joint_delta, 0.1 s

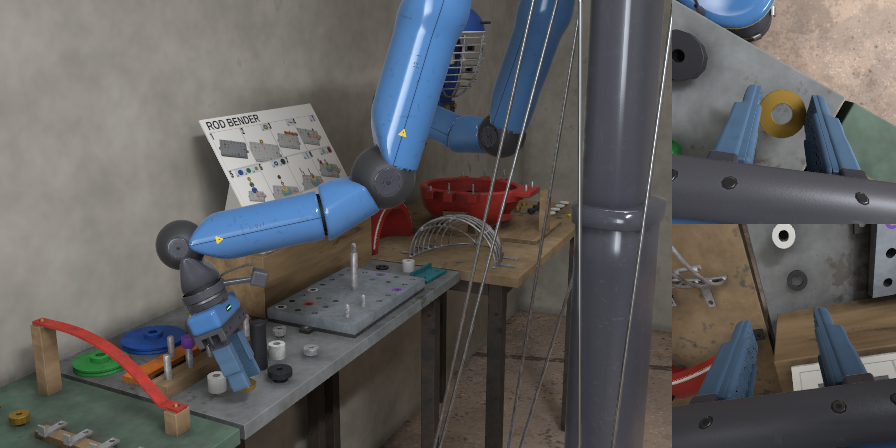R joints 10 12 94 0 -106 -16, 502 -288 181, 0 -1 -100, -10 99 -1, 48. L joints 42 9 71 -7 -102 -18, 297 450 48, -36 -16 -92, -42 91 0, 37. Torso joints 832. Base. Camera -472 1233 546, 58 -78 -23, -80 -59 -2

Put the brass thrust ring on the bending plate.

R500501499500500500500 L474434622540480577490 B500500500
